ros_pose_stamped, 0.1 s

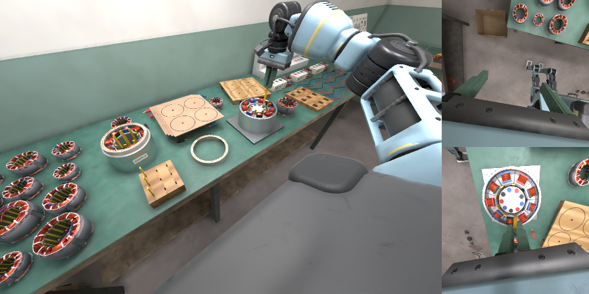R 561 -554 187, 0 0 -100, 99 16 0, 8. L 279 432 434, 0 0 -100, 0 -100 0, 110. Base. Head -36 48. Camera 192 -46 465, 54 -39 -74, -59 -81 0
right_pose: {position: {x: 0.5609, y: -0.5543, z: 0.1870}, orientation: {x: 0.648, y: 0.761, z: 0.000, w: 0.003}}
right_gripper: {position: 0.0081}
left_pose: {position: {x: 0.2789, y: 0.4324, z: 0.4336}, orientation: {x: -1.000, y: 0.000, z: -0.001, w: 0.000}}
left_gripper: {position: 0.1100}
base: {forward: 0.0000, left: 0.0000, turn_left: 0.000}
head: {pan: -0.628, tilt: 0.838}

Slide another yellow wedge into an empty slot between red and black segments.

right_pose: {position: {x: 0.5601, y: -0.5539, z: 0.1830}, orientation: {x: 0.648, y: 0.761, z: 0.004, w: -0.002}}
right_gripper: {position: 0.0071}
base: {forward: 0.0000, left: -0.0001, turn_left: 0.000}
